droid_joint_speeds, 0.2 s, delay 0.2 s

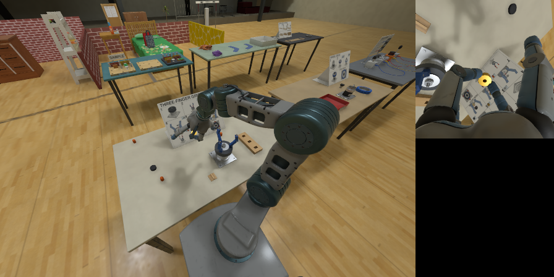R joints 65 -85 -7 115 -1 46 19, 503 -9 231, 40 16 -90, 92 1 40, 23, tips 0 -20 158, 107 0 151, 0 22 158, -107 0 151. Torso joints 528. Base. Head -24 47. Camera 13 131 721, 63 -28 -73, -40 -92 0

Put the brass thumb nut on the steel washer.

[0.14, 0.59, 0.28, -0.48, -0.13, 0.92, -1.20, 0.95, 0.000, 0.000, 0.000, 0.000, 0.000, 0.000, 0.000, 0.000, 0.000, 0.000, 0.000, 0.000, 0.000, 0.000, 0.000, 0.00, 0.00, 0.00]
